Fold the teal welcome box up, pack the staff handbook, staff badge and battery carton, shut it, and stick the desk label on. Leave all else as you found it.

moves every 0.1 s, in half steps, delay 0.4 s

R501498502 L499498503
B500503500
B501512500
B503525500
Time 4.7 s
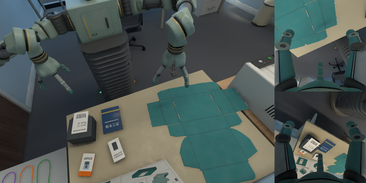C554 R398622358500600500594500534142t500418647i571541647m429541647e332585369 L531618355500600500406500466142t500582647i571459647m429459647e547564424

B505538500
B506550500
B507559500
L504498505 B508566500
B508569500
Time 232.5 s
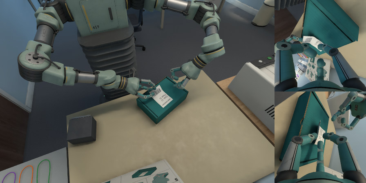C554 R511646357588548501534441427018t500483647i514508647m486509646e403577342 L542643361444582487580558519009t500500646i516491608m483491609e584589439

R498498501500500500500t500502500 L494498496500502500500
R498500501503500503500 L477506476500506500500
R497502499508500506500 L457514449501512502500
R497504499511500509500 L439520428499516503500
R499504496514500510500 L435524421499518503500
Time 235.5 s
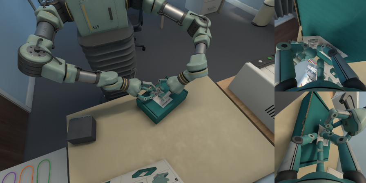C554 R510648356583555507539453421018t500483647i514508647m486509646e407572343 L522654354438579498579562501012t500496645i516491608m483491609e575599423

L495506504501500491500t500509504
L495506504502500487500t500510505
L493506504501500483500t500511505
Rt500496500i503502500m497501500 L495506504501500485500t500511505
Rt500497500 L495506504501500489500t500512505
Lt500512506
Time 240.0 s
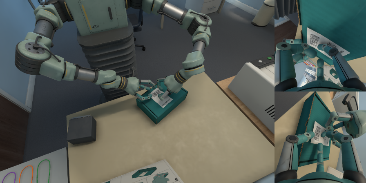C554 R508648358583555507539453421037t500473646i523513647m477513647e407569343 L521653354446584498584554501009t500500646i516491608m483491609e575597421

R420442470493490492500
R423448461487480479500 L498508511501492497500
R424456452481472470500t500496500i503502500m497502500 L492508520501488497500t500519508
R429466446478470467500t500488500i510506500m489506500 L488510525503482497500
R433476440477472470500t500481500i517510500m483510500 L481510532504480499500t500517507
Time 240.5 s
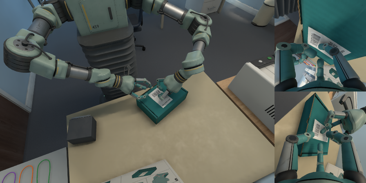C554 R503643357583555507539452421037t500473646i523513647m477513647e401565342 L521653354446584498584554502010t500502647i516491608m483491609e575597422

R439480438478476472500t500476500i521512500m478512500 L478514535504480499500t500515506
R446482440478476474500t500475500i523513500m477513500 L479514537502480499500t500514505
R449482443480478473500t500476500i524514499m476514499 L478516535502480499500t500513505
R452480445480478471500t500481500i519511499m482511499e480598541 L477516533502480499500t500512505
R452480447479480469500t500488500e494590538 L481516525t500511505
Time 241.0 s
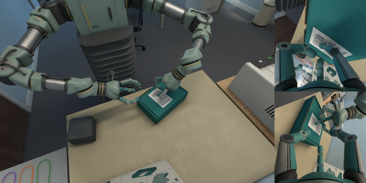C554 R488634347590541517541436435067t500458647i535520647m465520647e372583345 L519652356447585492584553510012t500505649i516491608m483491609e577596425

R453482448479482469500e505580532 L487514519t500511505
R464486462483486476500m498501500e510554522 L491512511503496501500t500511505
R478490478e510530511 L496508508
Re508512504 L505490496503500501500t500511505
L517468482502504499500
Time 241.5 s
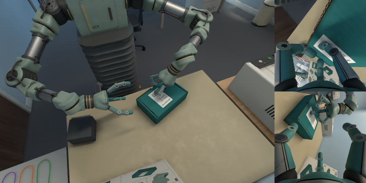C554 R479631336593527526536421451132t500426647i564537647m437537646e362605354 L516653361449585486582553520010t500502648i516491608m483491609e579596431

L536462456502506499500
L555468433500508500500t500507502
L565488419500510500500t500495497
L566504416500510500500t500490495
L550516436t500490495
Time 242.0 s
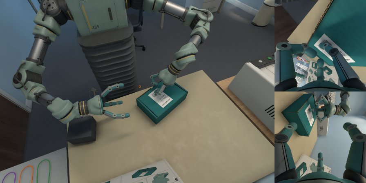C554 R475629332593521529532415458134t500425647i565537647m435538646e363612357 L517651360449585486582553521015t500508651i516491608m483491609e580596431

L528520463
L511524488
L504524499499500498500
L501518502
hold
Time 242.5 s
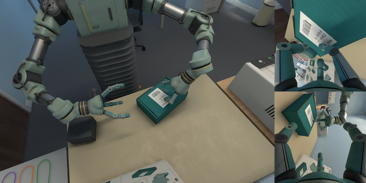C554 R475629332593521529532415458134t500425647i565537647m435538646e363612357 L529650345447584490583554516010t500502647i516491608m483491609e576595421

hold
L496504501t500503502
Lt500504503
Lt500505504
Lt500506504
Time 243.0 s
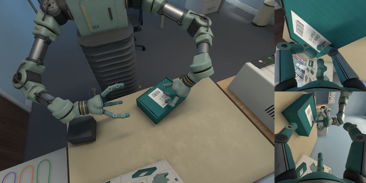C554 R475629332593521529532415458134t500425647i565537647m435538646e363612357 L530654344448585490583553516011t500497644i516491608m483491609e574597419

Lt500507504
Lt500508504
hold
Rt500493500i506504500m494503500 L497498503t500509505
L499488503t500510505
L499476504
L502466506t500509504
L510454518
L528442539t500499499e527464535
L547434564t500494497e539456559
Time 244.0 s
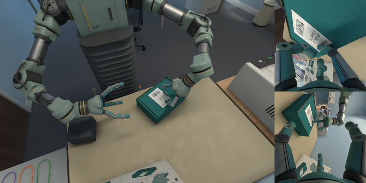C554 R475629332593521529532415458142t500421647i569540646m431540646e363612357 L530653344448585490583553516011t500498646i516491608m483491609e574597419

L560432583t500494497
R499498503 L563434593t500496498
L563442599500498500500
L561448604502494499500
L558454607504484499500
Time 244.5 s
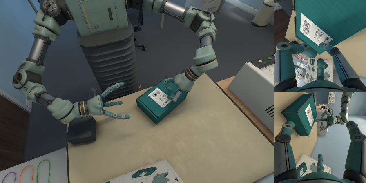C554 R475629332593521529532415458142t500418647i571541646m429541646e363612357 L532646347448585490583553516013t500505649i516491608m483491609e578591424

L553460613506470498500
L550464616507452496500
L545468620508436497500
L542474623506422500500
L532480607505426502500
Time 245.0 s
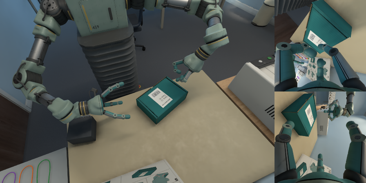C554 R475629332593521529532415458142t500418647i571541646m429541646e363612357 L546634367449585488583553519009t500500647i516491608m483491609e586583444

L519488574503448501500
hold
hold
hold
hold
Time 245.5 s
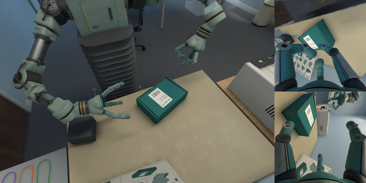C554 R475629332593521529532415458142t500418647i571541646m429541646e363612357 L555629387457586474571550549009t500500647i516491608m483491609e587573476

hold
hold
R495496504 L498496505
R495496504
hold
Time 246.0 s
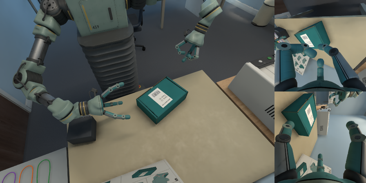C554 R475630332593521529532415458142t500418647i571541646m429541646e363612357 L557628393461587468562550561009t500500647i516491608m483491609e586570482

hold
hold
Lt500503501i501499503m500499502
Lt500521506i507496519m493496518
Lt500546508i527484536m474484535
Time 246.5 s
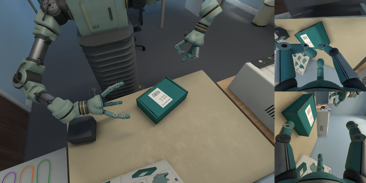C554 R475629332593521529532415458142t500418647i571541646m429541646e363612357 L557628394461587468562550561009t500500647i516491608m483491609e586570483

Lt500564502i546473534m454473534
Lt500555495i543475518m458475518
hold
Lt500516494i512493498m488493498
hold
Lt500504498
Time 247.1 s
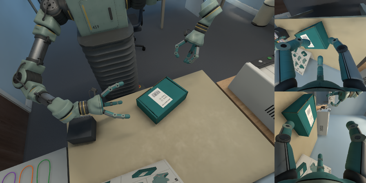C554 R475629332593521529532415458142t500418647i571541646m429541646e363612357 L557628394461587468562550561079t500546655i542476645m458476644e586570483

hold
hold
hold
hold
hold
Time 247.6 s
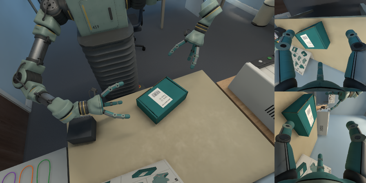C554 R475629332593521529532415458142t500418647i571541646m429541646e363612357 L557628394461587468562550561142t500581647i570459647m430459647e586570483

hold
hold
hold
hold
hold
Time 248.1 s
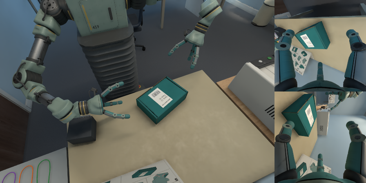C554 R475629332593521529532415458142t500418647i571541646m429541646e363612357 L557628394461587468562550561142t500582646i571459647m430459647e586570483

hold
hold
hold
hold
hold
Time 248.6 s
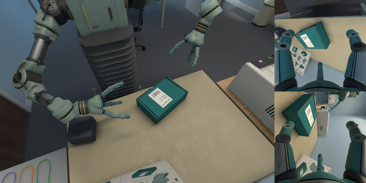C554 R475629332593521529532415458142t500418647i571541646m429541646e363612357 L557628394461587468562550561142t500582646i571459647m430459647e586570483

done
